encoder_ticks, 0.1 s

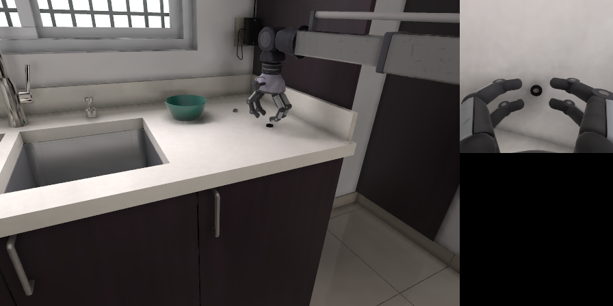R joints 32 201 211 0 -90 -11, 806 -471 951, -1 0 -100, 93 -36 0, 39, tips 18 -28 130, 18 28 131, -18 28 130, -18 -28 130. Torso joints 867. Camera 636 417 1260, 29 -85 -44, -94 -33 3
2410,201,211,2045,1022,1924,39,18,-28,130,18,28,131,-18,28,130,-18,-28,130,867

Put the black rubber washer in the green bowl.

2410,201,211,2045,1022,1924,40,18,-28,131,18,28,131,-18,28,131,-18,-29,131,839
